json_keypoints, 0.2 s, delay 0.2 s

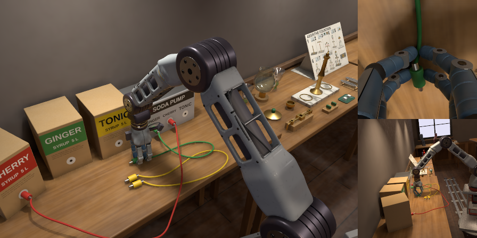R 541 -542 897, 3 1 -100, -14 99 0, 2, tips 18 -7 148, 18 11 148, -18 15 146, -18 -16 146. Base. Camera 659 304 1682, -24 -77 -58, -95 30 0
{"arm": {"points": [538.3, -542.2, 1016.6, 542.9, -552.3, 896.6, 539.9, -530.9, 896.6], "thumb": [17.9, -6.9, 147.7], "index": [18.4, 10.7, 147.8], "middle": [-18.4, 15.0, 146.1], "ring": [-18.4, -16.0, 146.2]}, "base": [0.0, 0.0, 0.000]}

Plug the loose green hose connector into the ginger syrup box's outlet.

{"arm": {"points": [545.6, -538.6, 1041.9, 550.2, -549.0, 922.1, 548.6, -529.1, 921.9], "thumb": [19.0, 29.8, 120.0], "index": [18.4, -38.3, 107.2], "middle": [-18.4, -32.3, 111.5], "ring": [-18.4, 30.8, 112.5]}}
